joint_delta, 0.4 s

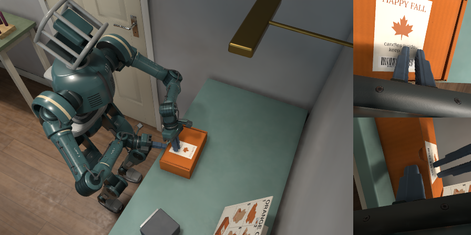R joints 61 28 -115 120 -31 -75 19, 415 10 854, 86 43 -27, 28 3 96, 0. L joints 55 19 -61 102 48 -91 68, 484 8 891, 30 -22 -93, -1 -97 23, 11. Torso joints 377. Base. Camera 867 -659 2061, -31 55 -78, 89 46 -3

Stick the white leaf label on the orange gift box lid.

R501499501499501501500500 L482508496545494485530501 B500500500
